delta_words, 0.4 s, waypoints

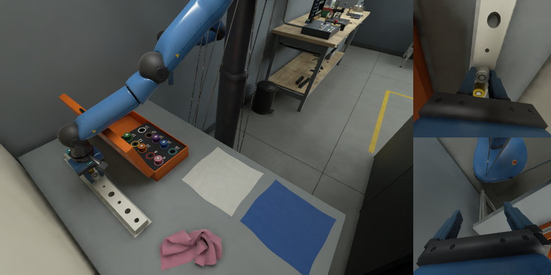R -206 569 1099, 0 100 0, 43 0 -90, 94. L -400 647 452, -6 100 5, -64 0 -77, 31. Base. Camera 701, 3 69 73, 100 -4 0

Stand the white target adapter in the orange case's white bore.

R right 0 L right 2 up 32 near 2 tipaway 0 close 31 B500500500
